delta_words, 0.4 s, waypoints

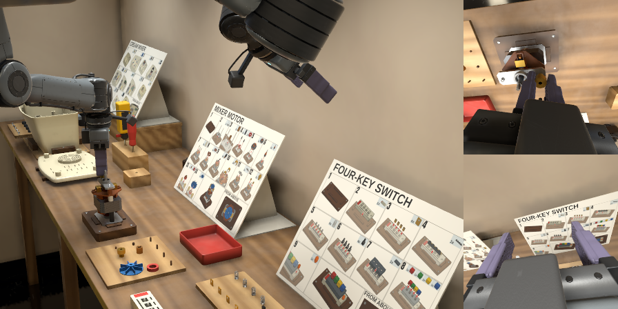R 153 243 1172, 66 65 37, 42 9 -90, 94. L -354 562 1608, -1 100 0, -17 0 99, 19. Base. Camera 720, 0 31 95, 100 0 0

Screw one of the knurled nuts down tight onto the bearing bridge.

R right 0 L down 1 near 1 cw 27 close 10 B500500500
